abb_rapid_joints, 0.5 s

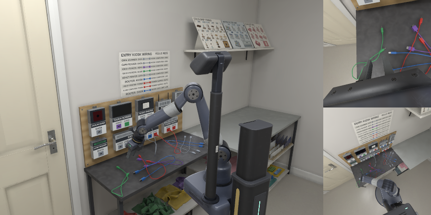R joints -56 30 92 -19 37 42, 384 402 168, 38 21 -90, 47 -88 -1, 31. Torso joints 442. Base. Camera -828 842 820, 85 -46 -27, -48 -88 0
MoveAbsJ [-56.0,29.6,91.5,-19.4,36.8,41.6], vmax, fine, tool0;
g_MoveTo 30.5;
Set_torso [442.3];
Set_base [0.0,0.0,0.0];

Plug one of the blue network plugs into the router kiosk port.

MoveAbsJ [-43.3,30.4,97.9,15.8,23.6,-25.3], vmax, fine, tool0;
